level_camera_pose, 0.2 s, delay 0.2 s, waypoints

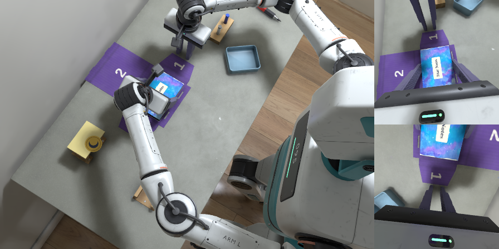R 92 1125 641, 2 100 2, -85 1 52, 24. L 15 1120 501, 28 85 45, 85 0 -52, 99. Base. Camera 1940, 8 94 33, 100 -9 0
R523781410502600502415501552024 L504780375528585545585500448099 B500500500

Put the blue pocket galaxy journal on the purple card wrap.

R523782410501600502415500552024 L504782375527585545585500448089
